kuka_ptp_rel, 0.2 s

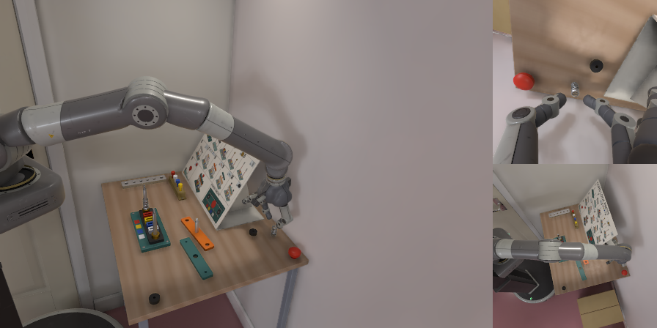R joints 55 66 18 56 -26 61 -131, 617 -523 867, 20 0 -98, 30 95 7, 30, tips 0 -28 176, 30 124 157, 0 26 178, -30 124 157. Torso joints 788. Base. Camera -228 -884 1543, 77 45 -46, 54 -84 9

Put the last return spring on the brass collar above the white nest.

PTP_REL {A1 -0.94, A2 0.83, A3 -0.02, A4 -1.69, A5 -0.74, A6 1.02, A7 -1.18}
GRIP(30.0)
